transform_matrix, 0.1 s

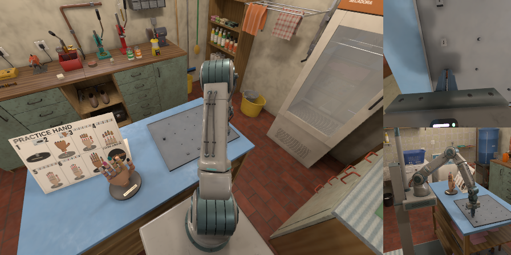R 421 -348 31, 0 0 -100, 100 -2 0, 3. Base. Camera -9 109 776, 58 -35 -74, -51 -86 0
matrix: 0.022 1.000 0.001 0.421 1.000 -0.022 0.004 -0.348 0.004 0.001 -1.000 0.031; gripper: 0.003
base: 0.000 0.000 0.000

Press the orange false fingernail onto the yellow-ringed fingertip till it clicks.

matrix: 0.022 1.000 0.002 0.422 1.000 -0.022 0.003 -0.348 0.003 0.002 -1.000 0.036; gripper: 0.006
